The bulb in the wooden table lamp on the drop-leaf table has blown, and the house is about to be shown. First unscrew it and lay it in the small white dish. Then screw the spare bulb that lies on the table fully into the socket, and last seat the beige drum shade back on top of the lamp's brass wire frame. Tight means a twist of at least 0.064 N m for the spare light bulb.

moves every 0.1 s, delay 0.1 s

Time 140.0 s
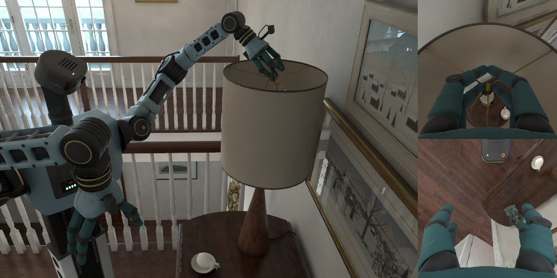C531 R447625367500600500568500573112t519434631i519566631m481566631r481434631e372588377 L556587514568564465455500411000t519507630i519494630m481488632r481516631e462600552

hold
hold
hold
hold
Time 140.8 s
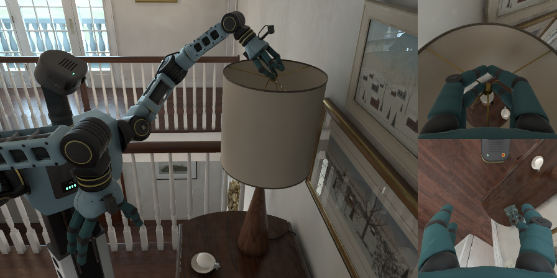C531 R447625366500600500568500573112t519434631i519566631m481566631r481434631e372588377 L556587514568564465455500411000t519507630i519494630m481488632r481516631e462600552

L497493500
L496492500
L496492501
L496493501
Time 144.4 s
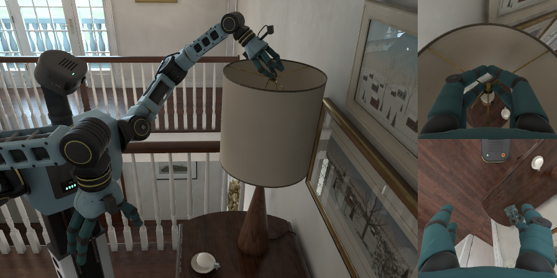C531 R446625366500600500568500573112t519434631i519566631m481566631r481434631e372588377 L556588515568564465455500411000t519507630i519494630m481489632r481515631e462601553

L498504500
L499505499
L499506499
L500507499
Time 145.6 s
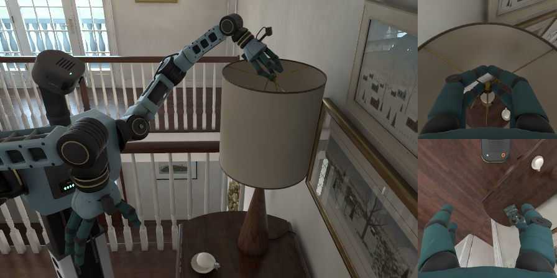C531 R445625366500600500568500573112t519434631i519566631m481566631r481434631e373588377 L555588514569563465455501411000t519507630i519494630m481487631r481514630e462603554

L505515500
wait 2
L506513500
L506510500
L505507501
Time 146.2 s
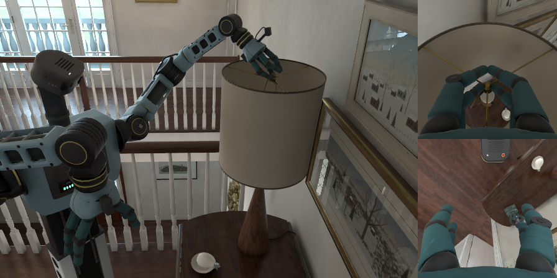C531 R445625366500600500568500573112t519434631i519566631m481566631r481434631e373588377 L555588514569563465455501411000t519507630i519494630m481487631r481514630e462603554

L504503501
L502500501
L500497501
L499495500
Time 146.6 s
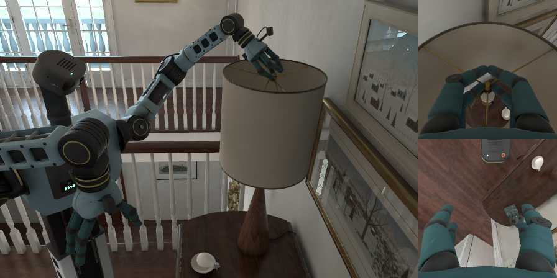C531 R446625366500600500568500573112t519434631i519566631m481566631r481434631e373589377 L556588515568564465455500411000t519507630i519494630m481488631r481515630e462602553

L498494500
L498494500
L497494500
L496494500
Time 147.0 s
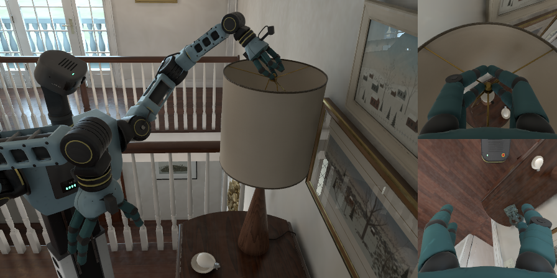C531 R447625367500600500568500573112t519434631i519566631m481566631r481434631e372588377 L556588515568565465455500411000t519507630i519494630m481488631r481516631e463601552

hold
hold
hold
hold
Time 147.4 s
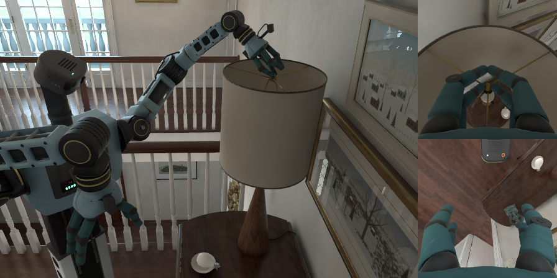C531 R446625366500600500568500573112t519434631i519566631m481566631r481434631e372588377 L556586515568564465455500411000t519507630i519494630m481489631r481514631e462600552

hold
Lm500505498
Lt500503500i500498500m500501499r500499499
Lt500510501i500490501m500493500r500504500
Lt500515501i500484501m500489500r500508501
Lm500489500r500508501
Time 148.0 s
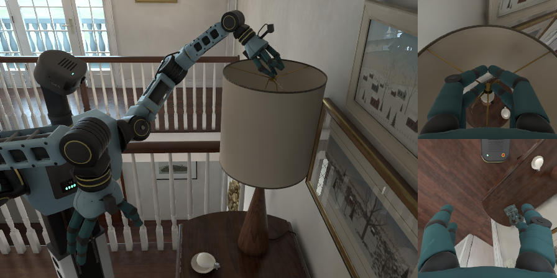C531 R446625366500600500568500573112t519434631i519566631m481566631r481434631e372588377 L556586515568564465455500411008t519513631i519489631m481486631r481516631e463600552

Li500491500
Lr500503500
hold
hold
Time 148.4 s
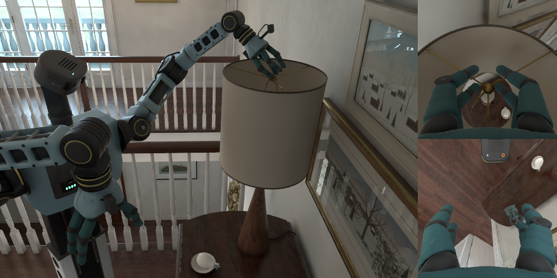C531 R446625366500600500568500573112t519434631i519566631m481566631r481434631e372588377 L556586515568564465455500411029t519523631i519477631m481477631r481523631e462600552

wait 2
L497498500500499499500
L497496500
L497492500
L497487500
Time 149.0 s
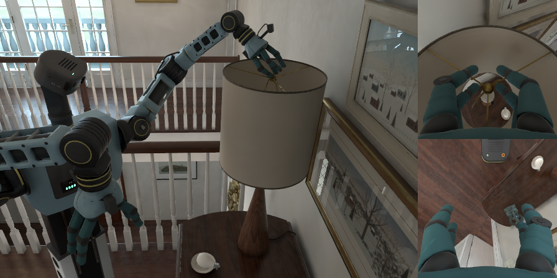C531 R447625367500600500568500573112t519434631i519566631m481566631r481434631e372588377 L556585515569564466455500410029t519523631i519477631m481477631r481523631e462600552

L496481500
L494477501t500506500i500494500m500495500r500505500
L486477506500500500500t500518500i500483500m500483500r500517500
L476480511t500522500i500479500m500478500r500521500
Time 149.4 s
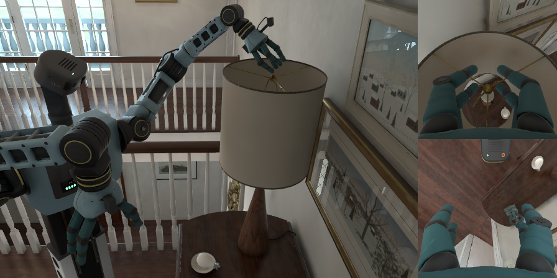C531 R447625366500600500568500573112t519434631i519566631m481566631r481434631e372588377 L555579515569564466455500411042t519530632i519471631m481472631r481528631e462596548

L463484519i500483500m500483500e481500512
L452488524e475506521
L444491528e472511525
L441492529e472514525
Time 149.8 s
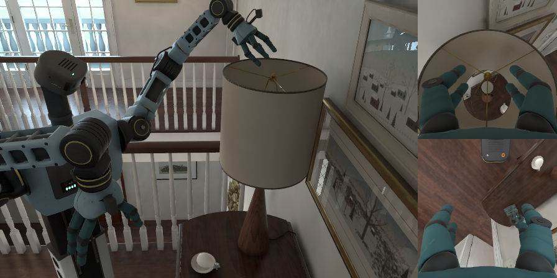C531 R447625367500600500568500573112t519434631i519566631m481566631r481434631e372588377 L542575522569564466455500411074t519546631i519455631m481455631r481544631e455597554

L441493529
L442494528r500501500
L444494527
L447495526
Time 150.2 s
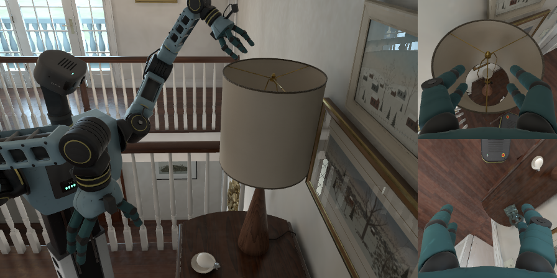C531 R446625367500600500568500573112t519434631i519566631m481566631r481434631e373588377 L523573531569563466455500410075t519546631i519455631m481455631r481545631e446603561

L456495522
L466496516
L479498509
hold
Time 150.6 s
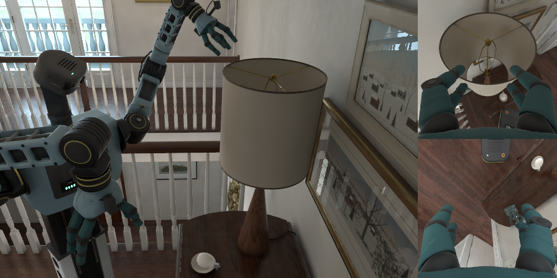C531 R446625367500600500568500573112t519434631i519566631m481566631r481434631e373588377 L511572537569564466455500411075t519546631i519455631m481455631r481545631e441605564

hold
L498499500
hold
hold
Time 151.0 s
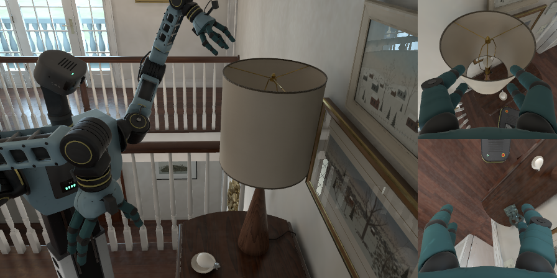C531 R447625366500600500568500573112t519434631i519566631m481566631r481434631e373588377 L511572537569564466455500411075t519546631i519455631m481455631r481545631e441605564

hold
hold
hold
hold
hold
